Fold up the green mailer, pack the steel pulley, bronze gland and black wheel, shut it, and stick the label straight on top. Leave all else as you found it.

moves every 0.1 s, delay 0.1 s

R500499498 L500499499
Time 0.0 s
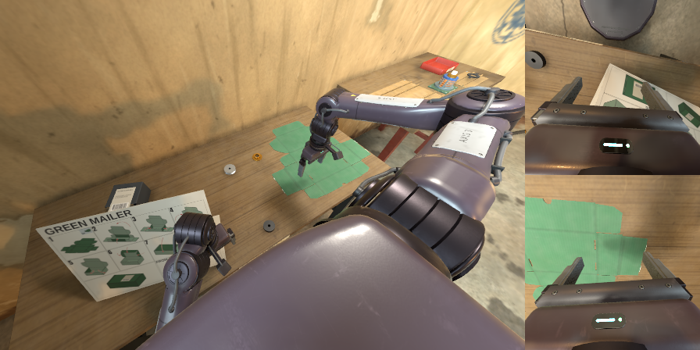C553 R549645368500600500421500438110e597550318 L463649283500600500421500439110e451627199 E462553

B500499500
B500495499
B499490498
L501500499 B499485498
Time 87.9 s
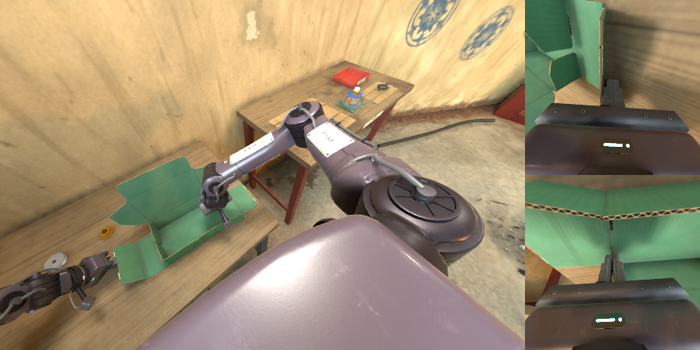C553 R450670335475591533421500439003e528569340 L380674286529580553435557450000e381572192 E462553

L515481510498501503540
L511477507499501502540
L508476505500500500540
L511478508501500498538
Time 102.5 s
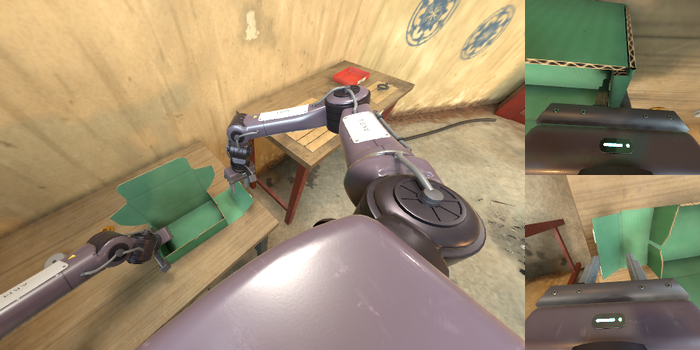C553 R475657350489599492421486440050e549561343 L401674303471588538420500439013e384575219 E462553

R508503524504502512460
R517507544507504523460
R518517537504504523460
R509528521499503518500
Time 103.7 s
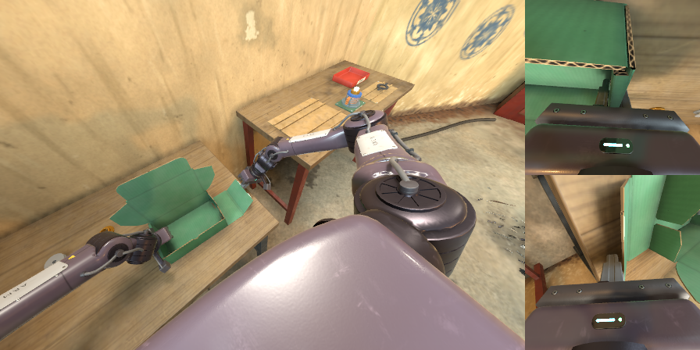C553 R471674358442580485435443450000e564573337 L400675303471588538420500439013e384575219 E462553

R483486487503500497500
R486482490502500496540
R489478492501499498540e497489504
R492476494500499501540
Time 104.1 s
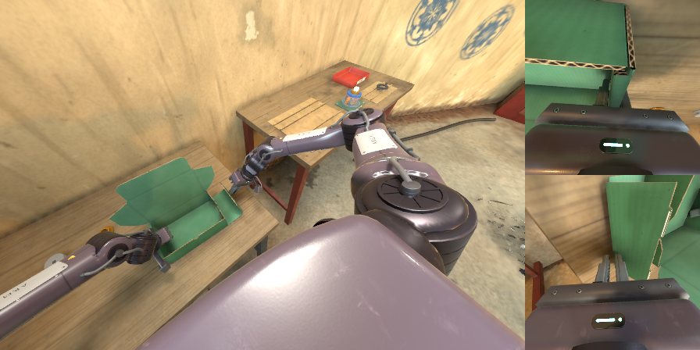C553 R464669352445583488432447448017e562571338 L400675303471588538421500439013e383575219 E462553

R489480492499500502537
R484485488
R479490484
R478494484
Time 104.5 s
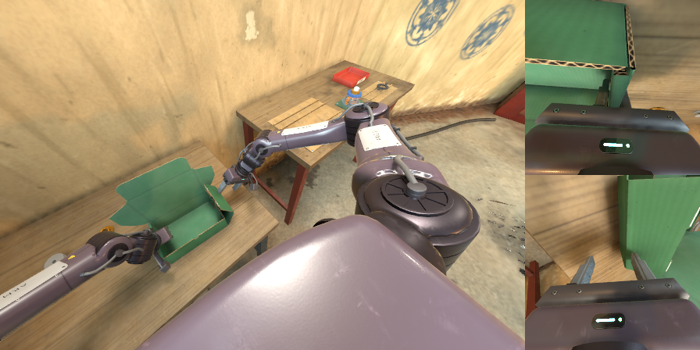C553 R459660349444582487434446448069e563568339 L400674303471588538420500439013e384575219 E462553

R478498483
R478500483500500500490
R479502483501500499500e479502504
R480504485503500496484e476502504
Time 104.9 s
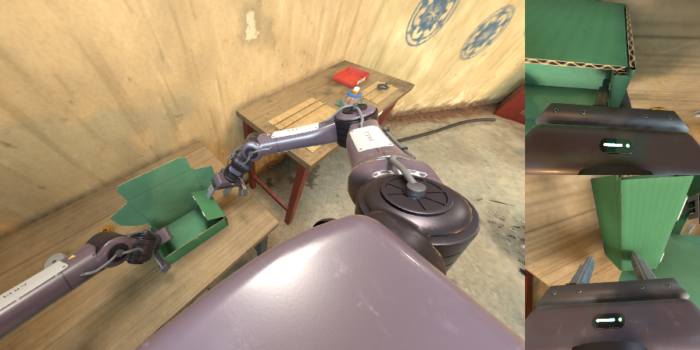C553 R450658342444582487434446448069e557570340 L401674303471588538420500439013e384575219 E462553

R485507489508501492500e474503503
R492510493512502489477e471500503
R497510497515502488500
R500510500516502489500
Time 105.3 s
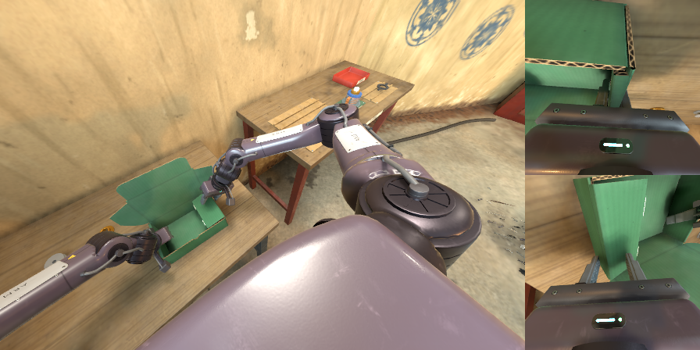C553 R444661337452588497428459444046e546570341 L401674303471588538420501439013e384575219 E462553

R501510501517502490500
R502509501518502491492
R503509502518501492500
R504509502517501494490
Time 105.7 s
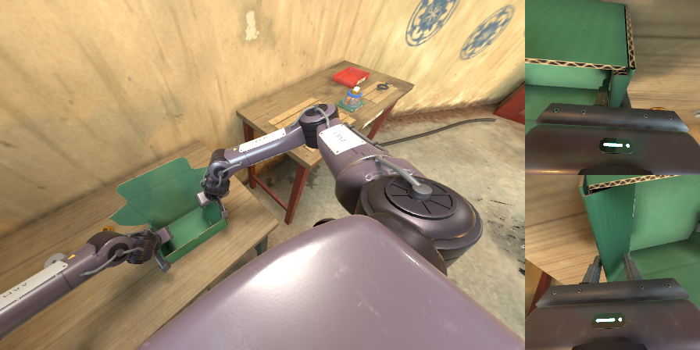C553 R444665337466591522422486439038e535571341 L401674303471588538420500439013e384575219 E462553

R504509503512501498500
R504508503506500501490
R506509504
R505511503500500500490e500500500
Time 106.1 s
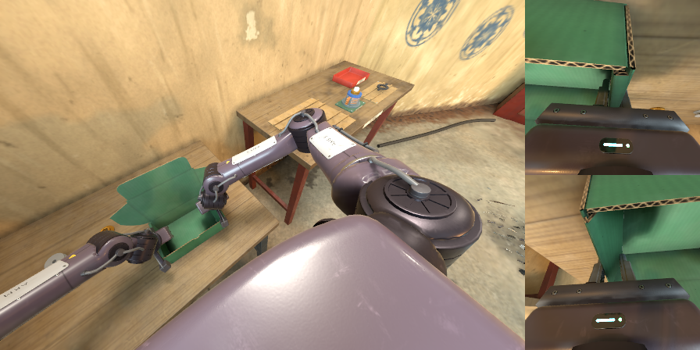C553 R446667338469587539421500439021e530573340 L401674303471588538421500439013e384575220 E462553

R505512503500500499490
R503512502
R503510501499500499497
R503507501
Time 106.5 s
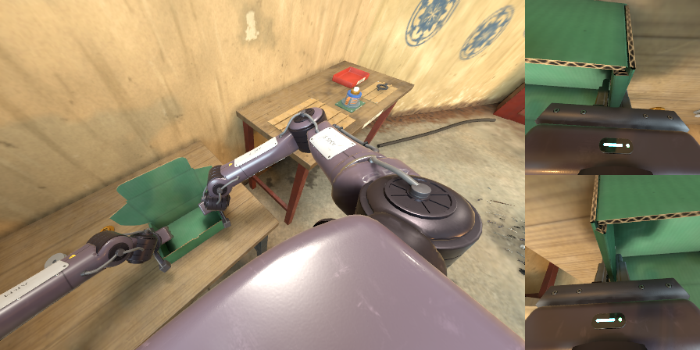C553 R446670339469586540421500438011e530573340 L401674303471588538421500439013e384575220 E462553

R502509500
R502511500
R502511500
R502511500
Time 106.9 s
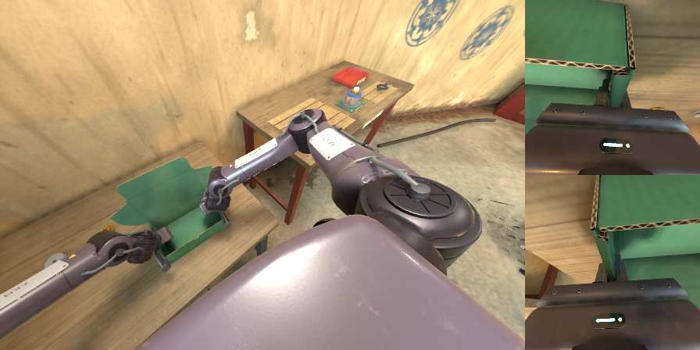C553 R446671340469586541421500439010e530574340 L401674303471588538421500439013e384575220 E462553

R502511500
R502511500
R502512500
R502513500
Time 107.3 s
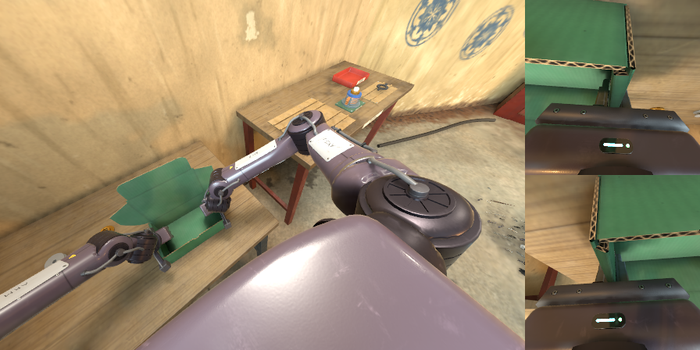C553 R446673340469586541421501439009e529575340 L400674303471588538421500439013e384575220 E462553

R502514500
R502516500
hold
hold
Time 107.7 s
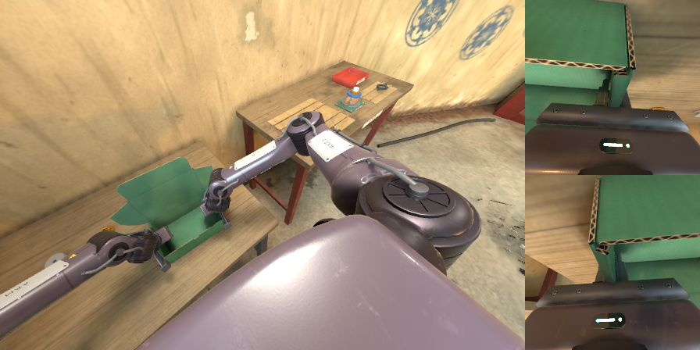C553 R446674340470587540421500439010e529575340 L400675304471588538421500439013e384575220 E462553

hold
hold
R501513501501500501504
R501514501
R501515501
